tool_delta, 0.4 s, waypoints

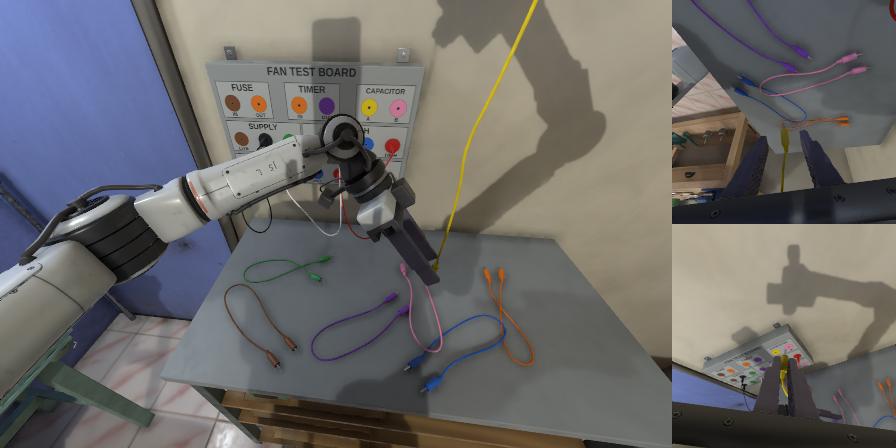R 183 -91 317, -14 58 80, 77 57 -28, 11. L 161 328 280, 61 75 -26, 26 11 96, 49. Base. Head 0 40. Camera 503, 0 64 77, 100 0 0

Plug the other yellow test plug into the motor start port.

R500500501500500500489 L501500504500500500460 B500500500
